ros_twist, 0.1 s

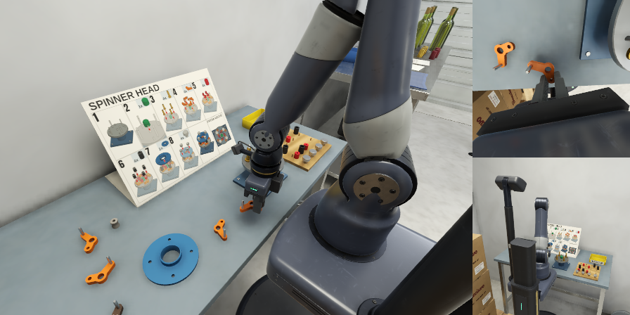R 259 56 850, 1 0 -100, 24 -97 0, 15. Base. Camera 43 424 1314, 51 -62 -60, -76 -65 3

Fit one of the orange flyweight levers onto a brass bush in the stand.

twist: {linear: {x: 0.028, y: -0.053, z: 0.203}, angular: {x: 0.00, y: 0.00, z: 0.36}}
gripper: {position: 0.000}
cmd_vel: {linear: {x: 0.000, y: 0.000}, angular: {z: 0.00}}
